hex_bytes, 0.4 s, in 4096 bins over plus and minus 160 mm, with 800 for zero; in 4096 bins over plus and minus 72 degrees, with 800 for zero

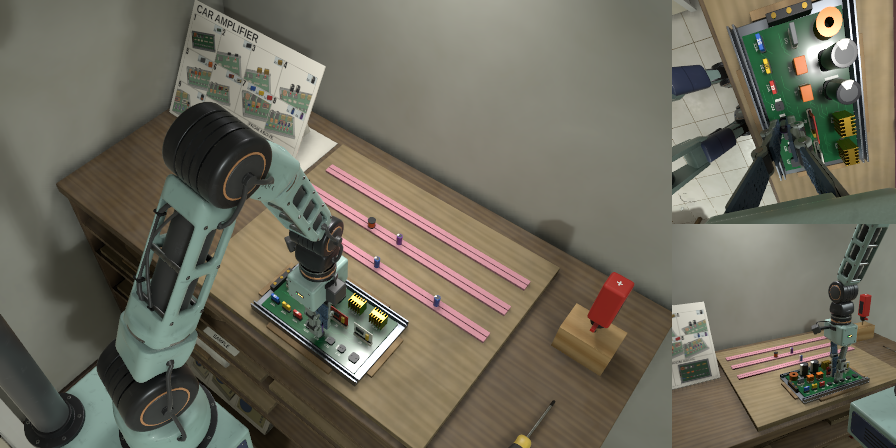R -34 1099 669, 0 100 0, 64 0 77, 11. Base. Camera 1170, 0 77 64, 100 0 0

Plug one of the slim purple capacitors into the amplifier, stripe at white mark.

8007FC879800800800FFF800800800
